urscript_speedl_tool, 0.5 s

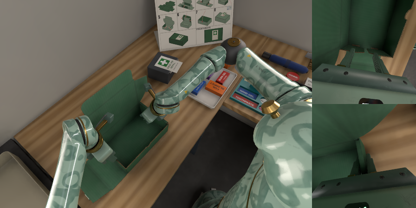R -53 697 431, -38 87 32, 66 1 75, 16. L -184 644 244, 11 99 12, 71 1 -70, 55. Base. Camera 724, -2 82 57, 100 2 0

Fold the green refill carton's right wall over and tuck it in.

speedl(in_tool([0.014, 0.000, -0.022, 0.00, 0.00, 0.00]), a=5) # right
rq_move(219) # right
speedl(in_tool([-0.014, 0.001, -0.051, 0.02, 0.02, -0.12]), a=5) # left
rq_move(126) # left
set_base([0.000, 0.000, 0.000])
